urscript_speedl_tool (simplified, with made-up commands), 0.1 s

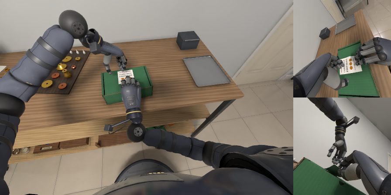R -92 402 361, -18 31 93, -5 -95 31, 0, tips 15 42 124, 21 53 125, 4 53 125, -12 50 121, -28 50 110. L -137 372 411, -9 99 -6, -82 -11 -57, 40, tips 15 -20 124, 21 -74 125, 4 -75 125, -13 -75 121, -28 -77 109. Base. Head -10 55. Camera 1306, 0 82 57, 100 0 0

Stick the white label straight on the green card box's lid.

right: speedl(in_tool([0.000, 0.000, 0.000, 0.00, 0.00, 0.00]), a=5)
right: rq_move(255)
right: set_thumb([0.000, 0.000, 0.000])
right: set_index([0.000, 0.000, 0.000])
right: set_middle([0.000, 0.000, 0.000])
right: set_ring([0.000, 0.000, 0.000])
right: set_little([0.000, 0.000, 0.000])
left: speedl(in_tool([0.003, -0.014, -0.002, -0.05, 0.01, 0.03]), a=5)
left: rq_move(149)
left: set_thumb([0.000, 0.000, 0.000])
left: set_index([0.000, 0.000, 0.000])
left: set_middle([0.000, 0.000, 0.000])
left: set_ring([0.000, 0.000, 0.000])
left: set_little([0.000, 0.000, 0.000])
set_base([0.000, 0.000, 0.00])
set_head([0.00, 0.00])
